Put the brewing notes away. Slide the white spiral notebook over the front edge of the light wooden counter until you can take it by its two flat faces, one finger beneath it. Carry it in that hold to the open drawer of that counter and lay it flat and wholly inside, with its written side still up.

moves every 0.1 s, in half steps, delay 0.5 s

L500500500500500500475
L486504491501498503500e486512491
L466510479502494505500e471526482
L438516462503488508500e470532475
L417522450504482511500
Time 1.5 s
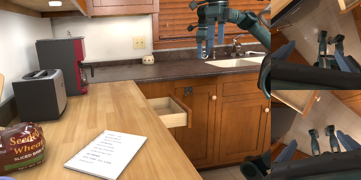C517 R585542514500600500558500581110e651500546 L570521440501600500558500581110e605493379

L407526443503480512500
L405530440502480514500e489526477
L402530441504480515500e490526480
L405530440504480515500e484528482
L405534440504480515500e481530484
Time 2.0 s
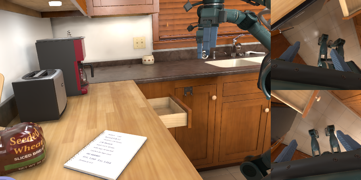C517 R585542514500600500558500581110e651500546 L558524433495600502551501586085e599499374

L404536441504482515500
L404538441504480515500
L406540442502480514500e472536489
L406542442501480516500
L407544443504480515500
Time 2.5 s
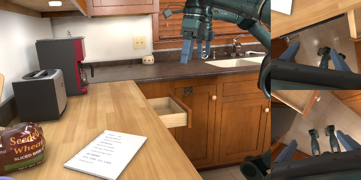C517 R585542514500600500558500581110e651500546 L533533417483598503535503594085e595507369

L411548445504480515500
L411554445504480515500
L413558446504480515500
L416564447504480515500
L423570453502482514500
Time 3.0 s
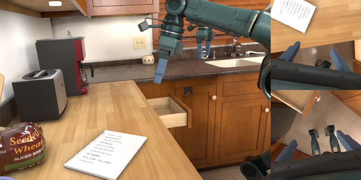C517 R585542514500600500558500581110e651500546 L509544401470595502517503599085e588516367

L427578457502484514500
L445570467502490510500
L464552478
L483528490
L493510497
